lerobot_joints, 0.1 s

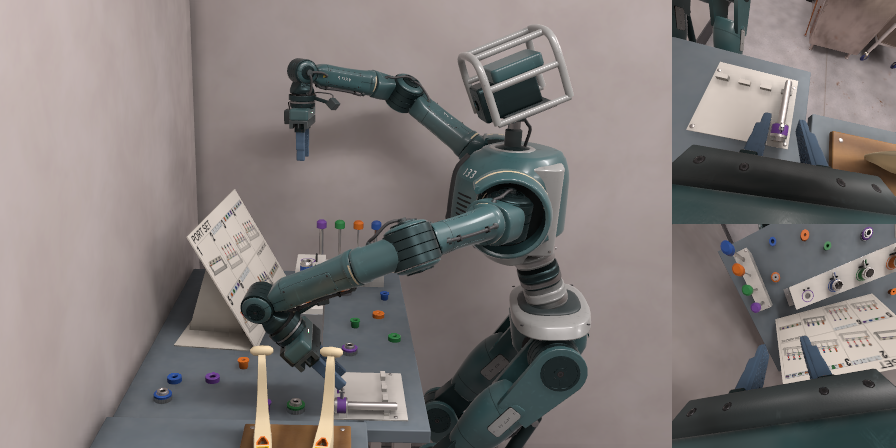R joints 127 18 -113 58 -55 101 -143, 539 -142 1140, -1 0 -100, 0 100 0, 45. L joints 97 58 -126 70 -64 106 -166, 355 447 840, -69 -11 -71, -15 99 -1, 36. Torso joints 335. Base. Camera 189 1678 1525, 14 -95 -29, -99 -15 2
{"right_j1.pos": 126.6, "right_j2.pos": 17.5, "right_j3.pos": -112.7, "right_j4.pos": 58.2, "right_j5.pos": -54.8, "right_j6.pos": 100.7, "right_j7.pos": -143.1, "right_grip.pos": 41, "left_j1.pos": 96.7, "left_j2.pos": 58.1, "left_j3.pos": -125.8, "left_j4.pos": 69.8, "left_j5.pos": -63.5, "left_j6.pos": 106.3, "left_j7.pos": -165.7, "left_grip.pos": 32, "t1.pos": 335.3, "forward.pos": 0.0, "left.pos": 0.0, "turn_left.pos": 0.0}

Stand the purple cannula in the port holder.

{"right_j1.pos": 126.6, "right_j2.pos": 17.5, "right_j3.pos": -112.7, "right_j4.pos": 58.1, "right_j5.pos": -54.8, "right_j6.pos": 100.7, "right_j7.pos": -143.1, "right_grip.pos": 41, "left_j1.pos": 93.4, "left_j2.pos": 57.0, "left_j3.pos": -125.6, "left_j4.pos": 68.1, "left_j5.pos": -63.6, "left_j6.pos": 103.8, "left_j7.pos": -166.8, "left_grip.pos": 32, "t1.pos": 335.3, "forward.pos": -0.2, "left.pos": 0.0, "turn_left.pos": 0.0}
